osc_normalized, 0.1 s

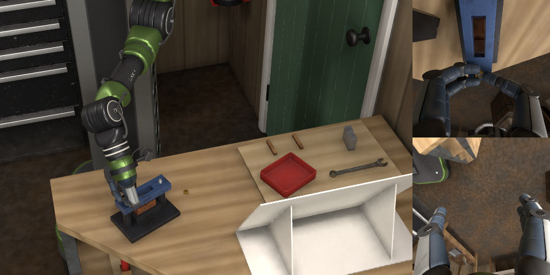R 660 -199 184, 0 0 -100, 100 0 0, 126, tips 0 -75 146, 12 74 147, -12 74 147. L 616 168 100, 0 0 -100, 79 61 0, 2, tips 0 10 129, 12 -10 130, -12 -8 130. Base. Camera 1667 448 1285, -74 -6 -67, -8 100 0

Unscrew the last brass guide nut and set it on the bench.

[0.000, 0.000, 0.000, 0.000, 0.000, 0.000, -1.00, 0.000, 0.000, 0.000, 0.000, 0.000, 0.000, 0.000, 0.000, 0.000, 0.000, 0.005, 0.000, 0.003, 0.008, 0.304, 0.99, 0.000, 0.000, 0.000, 0.000, 0.000, 0.000, 0.000, 0.000, 0.000, 0.000, 0.000, 0.000]
